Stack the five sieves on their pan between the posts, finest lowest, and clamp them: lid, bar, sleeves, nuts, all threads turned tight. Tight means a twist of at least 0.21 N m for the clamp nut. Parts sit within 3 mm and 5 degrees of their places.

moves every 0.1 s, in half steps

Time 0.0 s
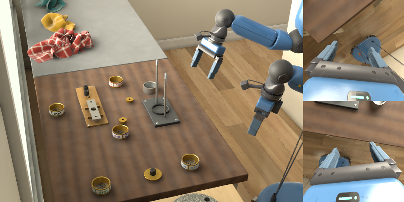C533 R553735659465592483442493581094e650705670 L592735569483598514548496588094e677704566

hold
R500492500502492502500 L505500493498508502500
R500482500507482505486 L512502482495518505500
R500470500515462508500 L522504469487538510500
R500458500524440513500 L531506458480560515486
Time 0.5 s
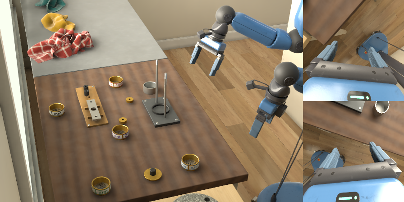C533 R553730659465592483427484566094e649705670 L595736564480597511566505575087e681705566

R500450500530428516500 L536506451474572517500
R500450500533422518500 L536506449470578518500
R500452500533420518500 L534508449468580516500
R500452500533420518500 L534508451465582513500
R498454500532426516500 L532506454463582511500
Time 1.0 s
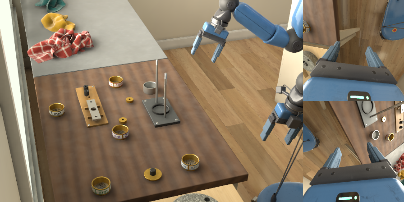C533 R553716659461591484409459492080e645704669 L605738551470595502595530505080e695706567

R498458500528438513500 L531506456463580511500
R500468500519454510500 L530506454461580509500
R500476500513470506500 L532506452459578507500
R500486500506484503500 L534504451456578506500
L536506451456576504500
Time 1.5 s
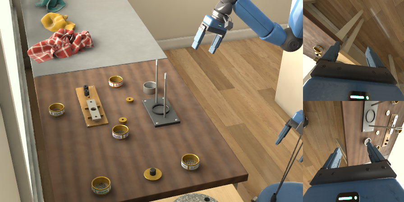C533 R553710659460590484420457458080e641703669 L614740538460591492567523429080e707705572

L534506451458570501500
L529506456464558501500
L524504467472542500500
L517502476482528498500
L510502487490514499500
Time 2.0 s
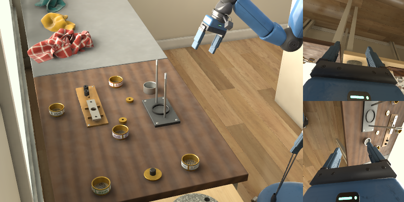C533 R553710659460590484420457458080e641703669 L620741528455588486531501405080e713704578

L503500496
hold
L500500500500500500500
L500500500
hold
B501499500
B505498500
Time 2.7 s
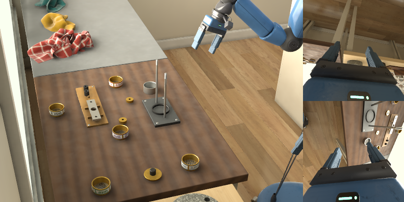C533 R553710659460590484420457458080e641703669 L620741528455588486530500405080e713703578

B510495500
B514492500
B519490500
B523488500
B527486500
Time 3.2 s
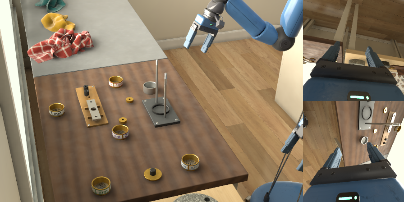C533 R543710660460590484420457458080e631703671 L611741530455588486530500405080e703703580

B530484500
B533483500
B535482500
B536481500
B538480500
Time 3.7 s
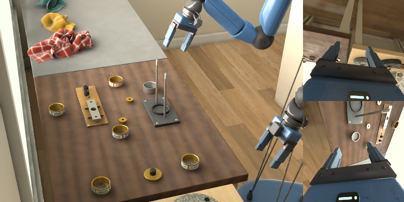C533 R523710664460590484420457458080e611703675 L590741533455588486531500405080e683703584

B539480501
B540480501
B539479500
B538480500
B537481500
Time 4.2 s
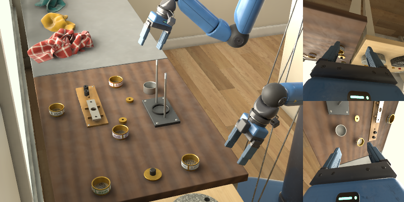C533 R498710668460590484420457458080e587703679 L566741537455588486531500405080e659703588

B535482500
B533483500
R502498500 B529485500
B526486500
B522488500
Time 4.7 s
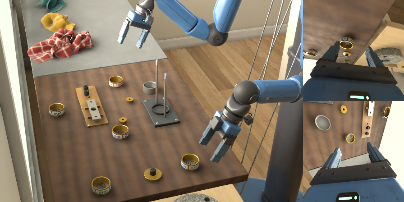C533 R479710671460590484420457458080e567703682 L547741541455588486531500405080e639703591

B518490500
B514493500
B509495500
B505498500
hold
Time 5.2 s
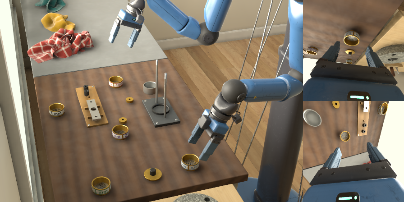C533 R471710673460590484420457458080e560703684 L539741542455588486531500405080e632703593

hold
hold
hold
hold
R500502500500498500500
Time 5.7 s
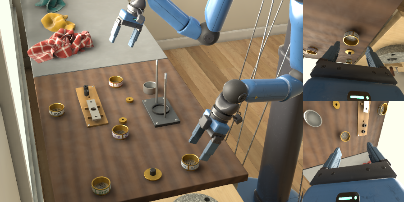C533 R472710672460590484420457458080e560703683 L539741542455588486531500405080e632703592

R510508497504492501500 L494498503
R523516493509482505500 L491498507500502500500
R540532485517462510500 L487496510
R554546481528442513500 L485496512500502500500
R560552480534432514500 L487500510500502500500
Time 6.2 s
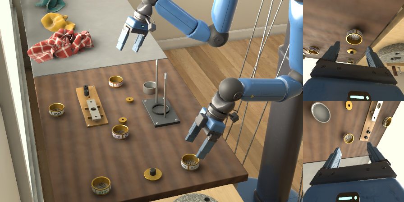C533 R479717670459590485438460432080e572705683 L536740544455588486529500404080e631704591

R558554478534428516500 L494504503
R556552479534428516500
R558552480536428516500 L500500500
R562552480538428515500
R560550480536432514500
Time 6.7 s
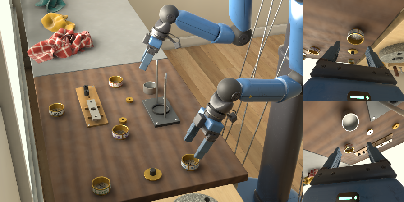C533 R496731664456589486503486401080e596705687 L535741544455588486529500404080e630704590

R544544484525452509500
R527538489513472504500
R511526493504488503500
R502514498
R498506500500500500500
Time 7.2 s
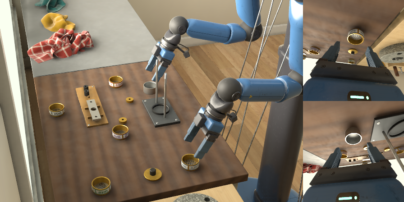C533 R502740661454588487528500404080e605703691 L536741544455588486529500404080e630704590

hold
hold
hold
hold
R499514496
R497530494
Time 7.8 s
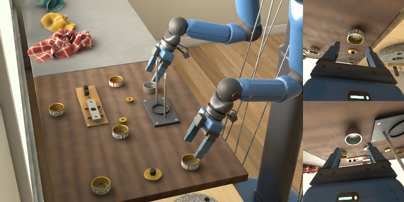C533 R502741661455588487528500404080e605703691 L536741544455588486529500404080e630704590

R495546495
R491552495500500498460
R492542497500500500460
R494526499500500500460
hold
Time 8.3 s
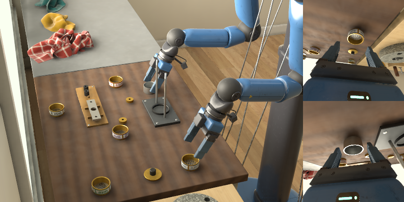C533 R500753660455588487528500404076e603703691 L535741544455588486529500404080e630704590

R500502500500500500460
R502500500500500500460
R502500500500500500490
R500500500500500500490
R500500500500500500490
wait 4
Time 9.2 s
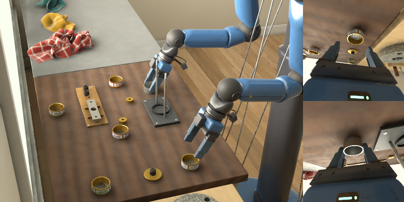C533 R501753660455588487528500404057e603703691 L536741544455588486529500404080e630704590

R500488500
R502476498
R509472489
R521472477
R539478457502500498500
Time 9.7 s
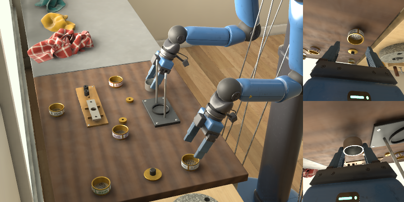C533 R503748657455588487528500404057e604703692 L535741544455588486529500404080e630704590

R557486438
R562490432
R559490428500500498500
R550490421
R538490417498498500500
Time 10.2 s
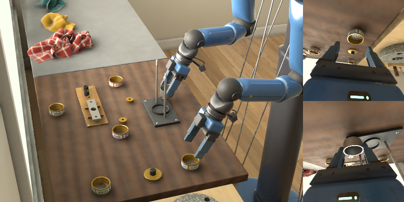C533 R518744638456589488528501404057e599702702 L536741544455588486529500404080e630704590

R522494421
R505500431498500502500
R486506453
R473510475
R472510489
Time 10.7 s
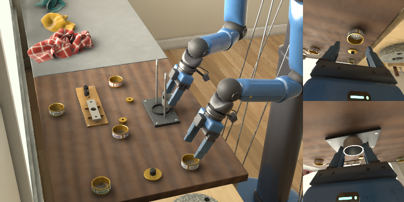C533 R518745623455588487528500404057e589705695 L536741544455588486529500404080e630704590

R479508495
R488504498
hold
hold
hold
hold
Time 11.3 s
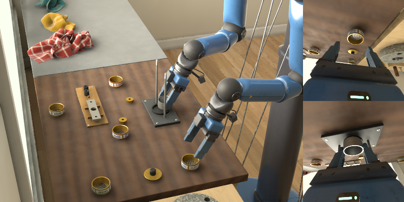C533 R515746622455588487528500404057e588705693 L536741544455588486529500404080e630704590

hold
R494500499
R487500496
R481502494
R479508495
R485514496
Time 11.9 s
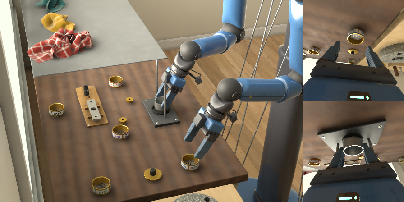C533 R511747621455588487528500404057e587706691 L536741544455588486529500404080e630704590

R496516497
R500514500
R500508500
hold
hold
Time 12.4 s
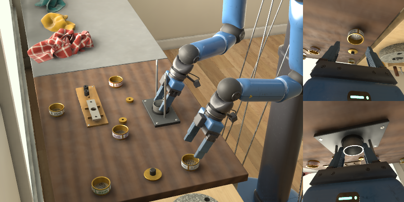C533 R510750620455588487528500404057e586706690 L536741544455588486529500404080e630704590

hold
R500502502500500500510 L498514496
R500502502500500500506 L497530492500502500500
L493544493
R500502500 L491554493500500500460
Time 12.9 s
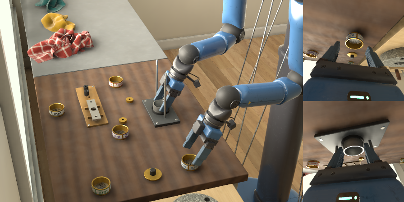C533 R510750621455588487528500404063e586706690 L534749543455588487528500404080e630704590

L491544495500500500460
L494526499500500500460
L498510500
L500502500500500500460
L500500500500500500490
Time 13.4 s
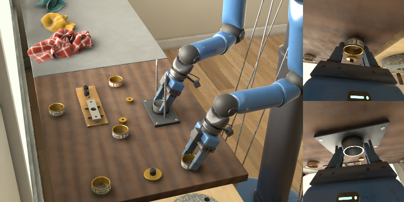C533 R510750620455588487528500404063e586706690 L533754543455588487528500404057e629704590

L500500500500500500490
L500500500500500500490
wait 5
R513490504 L500488500
R525480509 L501476504
R534470516 L499470520
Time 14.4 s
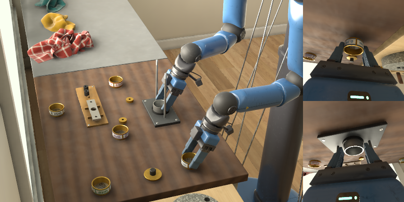C533 R513748621455588487528500404063e588705692 L533751543455588487528500404057e629704590

R536466530502498500500 L495470543
R518470558504492498500 L493474571
R493480584506488497517 L492482594
R472488594508484497500 L491488602
R458494594510482497500 L493490604
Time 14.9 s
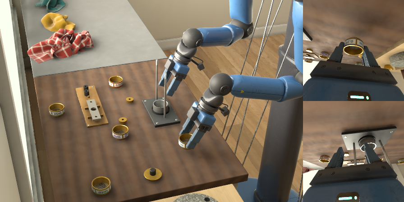C533 R515742639458590486537503407063e598703699 L531745563455588486528499404057e636703585

R442496584510484497500 L495490603
R429496576508490499500 L495492601
R417494563502498500500 L493488600
R408492554498504500500 L491486602
R401490549496512502500 L489484604
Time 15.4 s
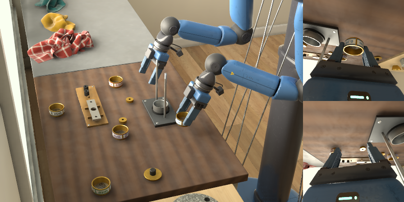C533 R495740658460591486543505410080e593705687 L530742591455588486528500404057e632704576

R401490545495516505500 L485484603
R403490545493518505500 L479486602
R407492544492516503500 L474486598
R428500535494512503500 L469490589
R453508524496508502500 L463496573
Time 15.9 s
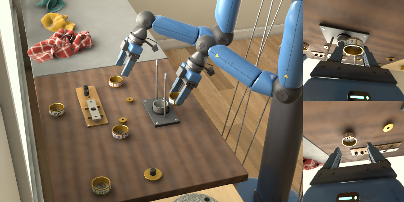C533 R470739670456589486530500405080e573706683 L524739618455588486528500404057e614706581

R475510513 L461504541
R492506503 L465508511
R500502498 L473508493
R502500498 L481508492
L489504495
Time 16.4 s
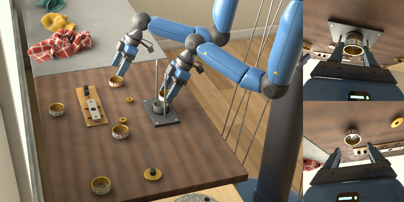C533 R467740672455588487529500404080e571705683 L515741622455588487528500404057e606705586

L496500499
hold
hold
hold
hold
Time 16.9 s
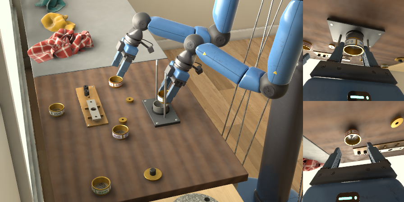C533 R467740672455588487529500404080e571705683 L515741622455588487528500404057e606705586

hold
L494500499
L487500496
L483504492
L481508490
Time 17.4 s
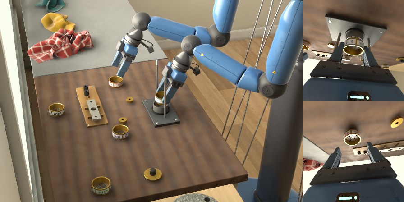C533 R467740672455588487529500404080e571705683 L512742621455588487528500404057e605705587

L485512494
L494516497
L500514498
L502508500
hold
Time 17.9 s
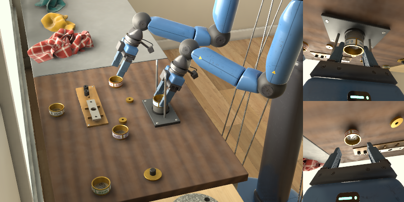C533 R467740672455588487529500404080e571705683 L510745620455588487528500404057e604705587

hold
L500502500
hold
R500502500 L500504500500500500510
R496514501 L500504500500500500506
R494530499
R490548497
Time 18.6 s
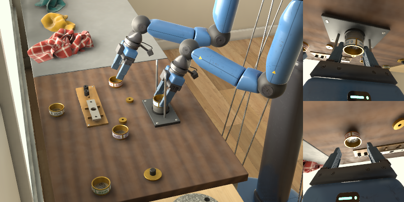C533 R466744672455588487529500404080e571705683 L510745620455588487528500404059e604705587

R488556498498500500460 L500502500
R490544497498500500460
R496526499500500500460
R500512498
hold
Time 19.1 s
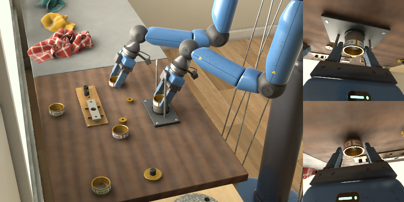C533 R464754671455588486529499404068e570705683 L510745620455588487528500404063e604705587

R500498500500500500460
R500498500500500500460
R500498500500500500490
R500500500500500500490 L500500500
R500500500500500500490
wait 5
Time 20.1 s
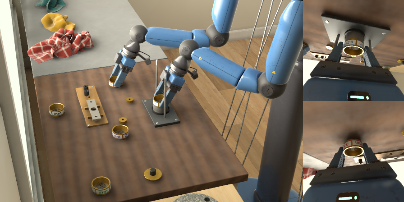C533 R464754671455588486529499404056e570705683 L510745620455588487528500404063e604705587

R500486500 L513490504
R504474498 L527480507
R519468488 L541470503
R537468475 L552466493
R562470462 L549472459500504498500
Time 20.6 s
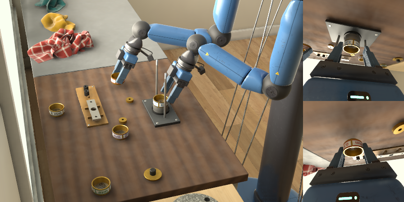C533 R468748668455588486529500404056e573706683 L518739621455588487528500404063e609706584

R583476453502498500500 L540482422498506496500
R591480454 L526490400498508496500
R593484458 L510496392498508496517
R594486462500500498500 L494502392497508494500
R594484464 L479504396495508495500
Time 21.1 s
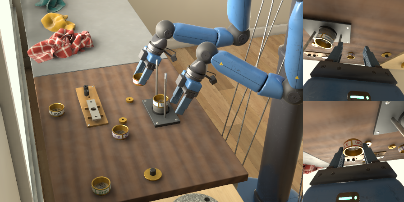C533 R490743657455589487529501404056e593705688 L524737597457590489522498402063e622706579

R592482460 L461502400496506497500
R589480452 L447502402498506498500
R579478439 L436504407
R567476427 L428502412
R554478416498500500500 L423500415498498500500
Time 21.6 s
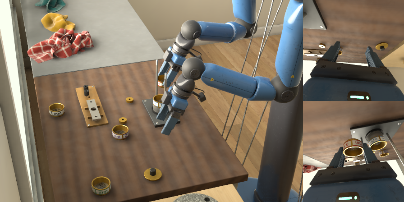C533 R515736642455589487529501404056e600702700 L510738569459591490516496401080e610706581

R539480410 L421500417498496500500
R514486418 L421498419500494502500
R491494433 L421496419501494504500
R468504454498502500500 L423496419501494504500
R452508474 L425496417501494504500
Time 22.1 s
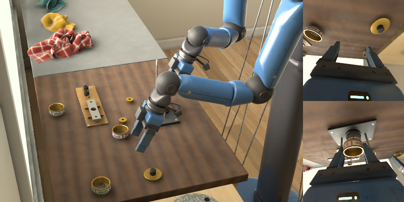C533 R517734623455588487528500404056e588705693 L488738546458590488521497402080e588702574

R458508485 L427496415502492504500
R473504491 L431496414502492504500
R488502498 L436498411501492504500
L442502413501492504500
L455508429
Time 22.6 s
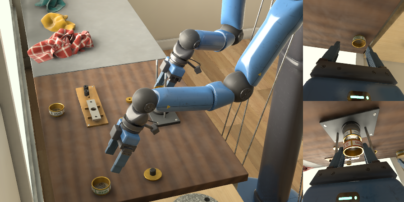C533 R510735620455588486528499404056e585706688 L470738522456589487527499404080e569692561

R500498500 L469512449500496502500
L483512474500498502500
L493508493
L498504500
hold
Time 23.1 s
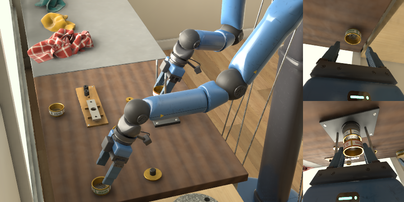C533 R510735620455588486528499404056e585706688 L466741515455588487529500404080e564687557

hold
hold
hold
R502506502
R502512502
R500516502
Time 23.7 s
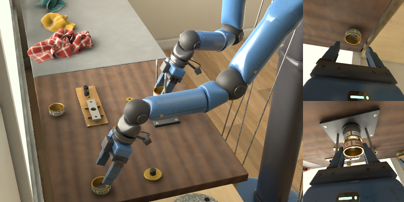C533 R510736621455588486528499404056e585706689 L466741515455588487529500404080e564687557

R500516500 L500498500
R500512500
R500508500
hold
hold
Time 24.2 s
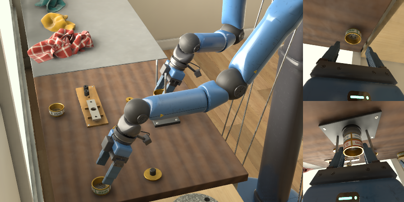C533 R510739621455588486528499404056e586706689 L466741515455588487529500404080e564687557

R500504500500500500510 L494514503
R500504500500500500507 L490530503
L486546502
L486556500500500500460
L490544499500500502460
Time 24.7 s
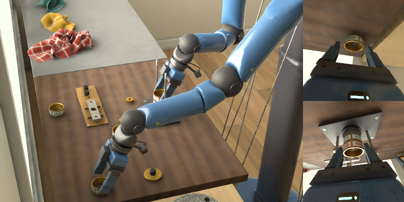C533 R510740621455588486528499404063e586706689 L463751515455588487529500404077e560684556

L496526499500500502460
R502498502 L498510498500500500460
L500502500500500500460
L502502502500500500490
L502502502500500500490
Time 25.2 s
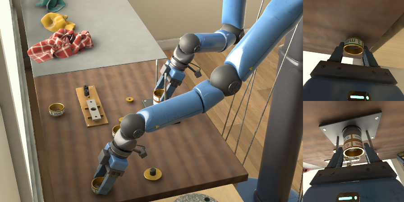C533 R510739621455588486528499404063e586706689 L462753515454588487529500404056e559683555

L500502500500500498490
hold
L500502500500500500500
hold
hold
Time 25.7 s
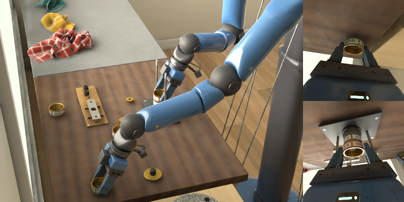C533 R510739621455588486528499404063e586706689 L462753515455588487529500404056e559683555

R510490503 L500490500
R523480507 L502478504
R534470516502498500500 L511466523
R540464527504494499500 L524464547
R522468546508484497500 L539468570
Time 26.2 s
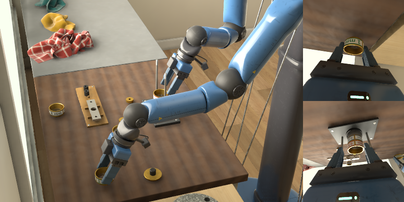C533 R518733625456589486532501405063e588705694 L466747522455588487529500404056e564688560

R499476559512476496500 L551474584
R482484561516472496500 L560480589500500498500
R475488556516468496517 L564484587
R472490548516468496500 L569486582
R469490544516468496500 L573488581
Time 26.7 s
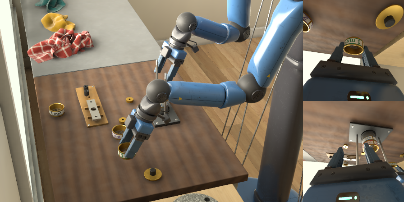C533 R512729641463592487558512419063e593705693 L484741545456589486529500404056e584700573

R467488539514466496500 L575488579
R462488535514466496500 L576486577500500498500
R451488526512468496500 L578486577
R440486518507468495500 L578486575
R423482500501470496500 L576486575
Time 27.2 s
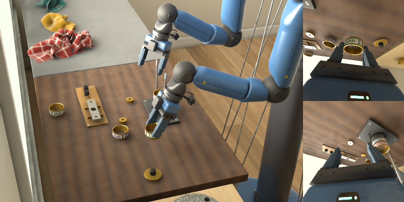C533 R498725648472595485580515442080e583706685 L505737566456589486529499404056e606706580

R409480483496476497500 L574486577
R403478470490488497500 L569484582
R404478462484496498500 L562482587
R408480457480500499500 L552480594
R410480457480502501500 L543478599
